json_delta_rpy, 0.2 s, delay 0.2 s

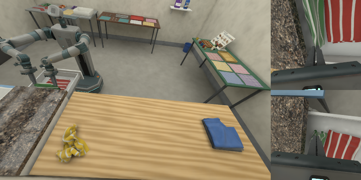R 718 -106 864, 34 2 -94, -94 -4 -34, 2. L 706 104 862, 33 2 -94, -94 -4 -33, 6. Base. Camera 1361 937 1752, -63 3 -77, -8 99 11

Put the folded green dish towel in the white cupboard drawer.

{"right": {"position": {"x": -19.7, "y": -0.8, "z": -5.2}, "grip": 0.00}, "left": {"position": {"x": -20.5, "y": -0.9, "z": -4.6}, "grip": 0.06}}
